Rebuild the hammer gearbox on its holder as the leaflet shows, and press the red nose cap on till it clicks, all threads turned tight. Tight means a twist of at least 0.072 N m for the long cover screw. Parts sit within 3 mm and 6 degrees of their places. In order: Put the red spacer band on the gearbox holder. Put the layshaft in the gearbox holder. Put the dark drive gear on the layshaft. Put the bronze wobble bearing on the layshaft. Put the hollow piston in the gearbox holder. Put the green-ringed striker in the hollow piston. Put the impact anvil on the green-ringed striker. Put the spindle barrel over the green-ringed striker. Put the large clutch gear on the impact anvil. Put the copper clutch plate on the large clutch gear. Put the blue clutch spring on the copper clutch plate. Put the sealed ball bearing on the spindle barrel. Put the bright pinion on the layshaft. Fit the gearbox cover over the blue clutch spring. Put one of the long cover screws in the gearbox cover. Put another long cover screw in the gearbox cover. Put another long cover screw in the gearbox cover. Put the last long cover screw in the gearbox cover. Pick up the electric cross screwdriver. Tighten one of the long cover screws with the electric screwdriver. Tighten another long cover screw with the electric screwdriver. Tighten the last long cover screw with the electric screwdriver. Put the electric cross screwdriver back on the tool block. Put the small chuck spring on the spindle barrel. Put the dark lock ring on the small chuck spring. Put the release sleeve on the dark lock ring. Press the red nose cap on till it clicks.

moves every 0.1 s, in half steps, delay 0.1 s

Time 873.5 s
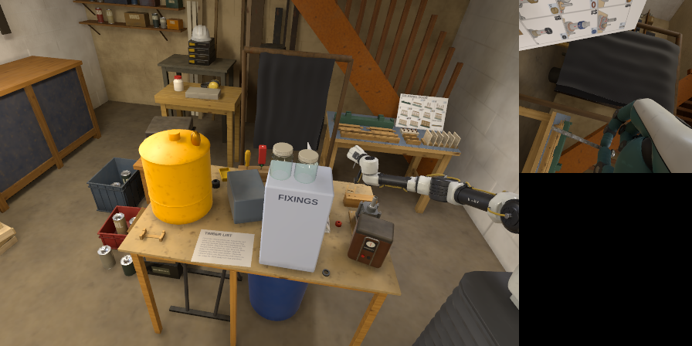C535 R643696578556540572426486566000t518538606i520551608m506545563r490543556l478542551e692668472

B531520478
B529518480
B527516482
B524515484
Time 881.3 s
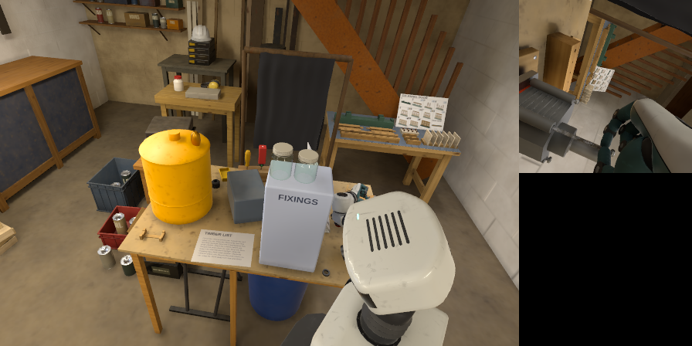C535 R639711506596529503497498600000t518538606i520551608m506545563r490543556l478542551e612679404

R500494496
hold
hold
R497496495502500499500
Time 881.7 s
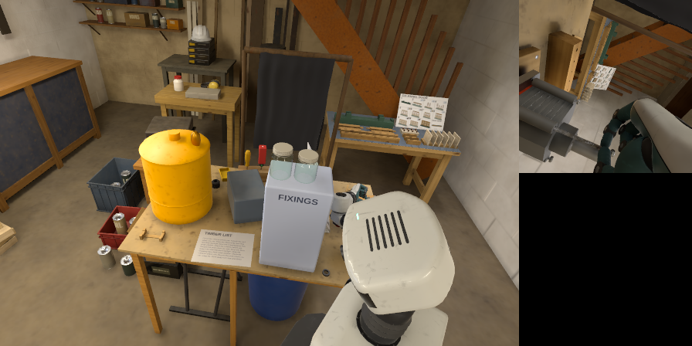C535 R639711506596529502498498600000t518538606i520551608m506545563r490543556l478542551e611679404

R495496496503502498500
R494498494504502495500
R496496493504502495500
R496496493504502495500
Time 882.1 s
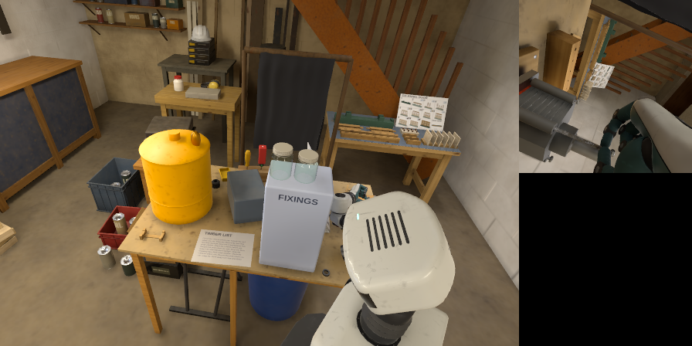C535 R638711506596527502499496600000t518538606i520551608m506545563r490543556l478542551e610680404

R497496495504502495500
R497498495504502495500
R497500495504502495500
R495514496
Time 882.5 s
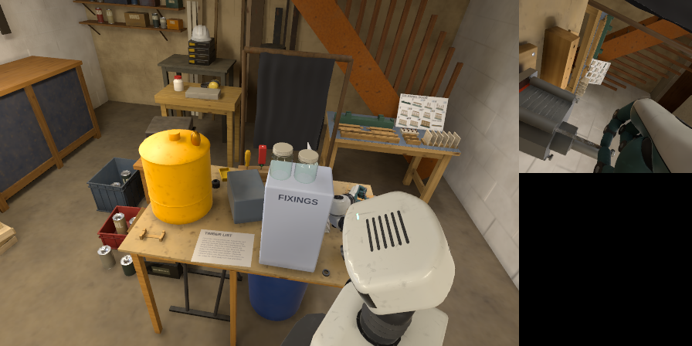C535 R638711505597524501500493600000t518538606i520551608m506545563r490543556l478542551e608682403

R498528497
R498536497
R498538497
R498538497
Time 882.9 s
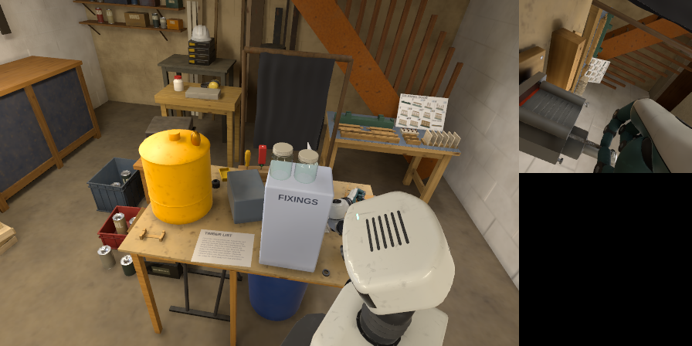C535 R638717505597523501501492600000t518538606i520551608m506545563r490543556l478542551e603685404

R500534496
R498520497
hold
R500496496
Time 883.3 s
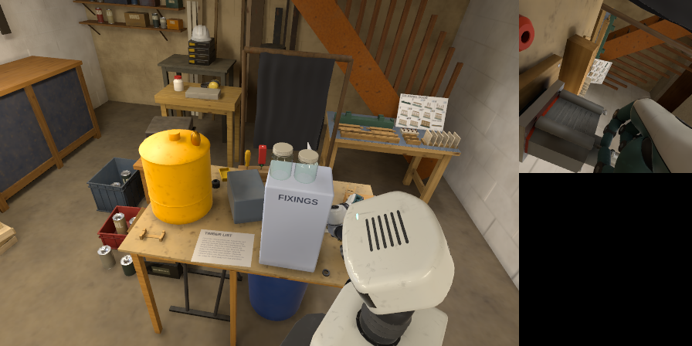C535 R637724505597523501501492600000t518538606i520551608m506545563r490543556l478542551e597687404

hold
hold
hold
R498494497
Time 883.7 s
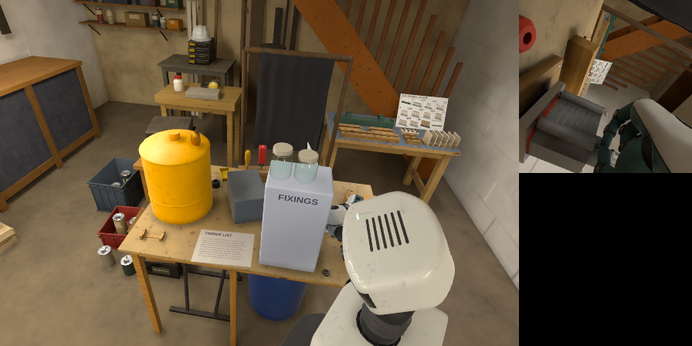C535 R638724505597523501501492600000t518538606i520551608m506545563r490543556l478542551e597687404

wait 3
Rt501503499i500497498
Rt500501500i500499500
Rt500498500i500502500
Rt500495500i500505500
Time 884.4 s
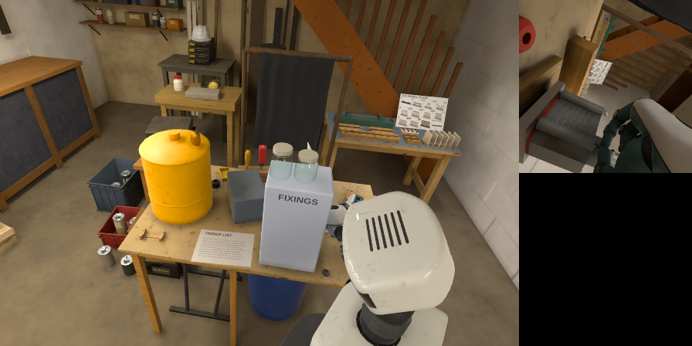C535 R637724505597523501501492600000t518538607i520552608m506545563r490543556l478542551e597687404

Rt500489500i500513500m500499503r500499502l500499501
Rt499492500i498511500m500500506r500496504l501498505
Rt499497500i498506500m500499507r500499505l500499503
Rm500500506r500499503l501498505
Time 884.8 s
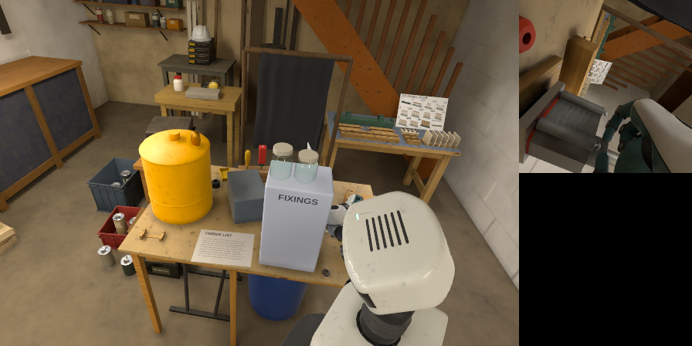C535 R637724505597523501501492600009t518529607i520562608m506544566r490542558l478541553e597687404

R500480496m500500505r500501504l500499504
R500456496t500501500i499500500
R500432496m500500502r500500503l500500502
R500420496r500500502
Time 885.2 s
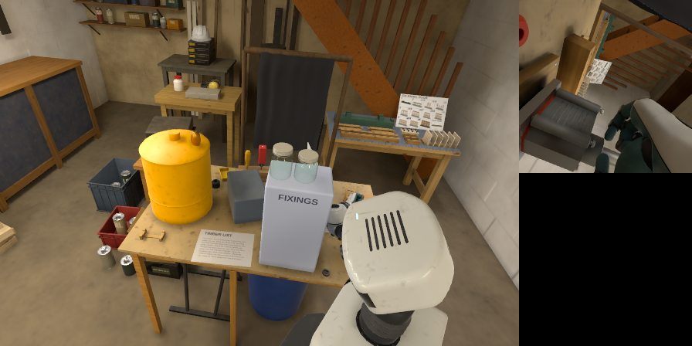C535 R637721505597523501500492600009t518530607i518564608m506544573r490541563l478539558e600686404

R501414497l501500501
R503412501r500499501
R514422508497498502500r500499501
R529442518491494505500r500499501
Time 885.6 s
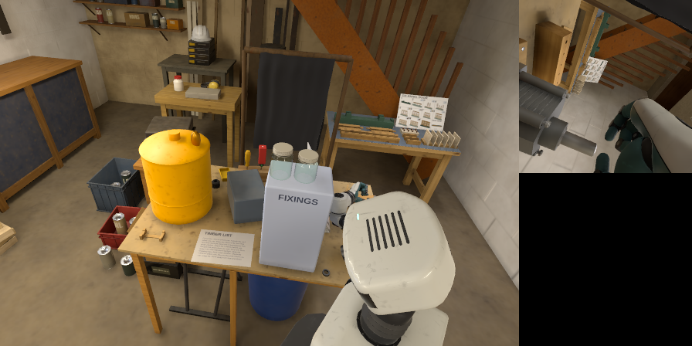C535 R638705505597523502500492600008t518530607i518564608m506544574r490541565l479539559e612679404

R540456528487492510500
R542462531487490513500
R522464536488488519500
R490468538491488528500
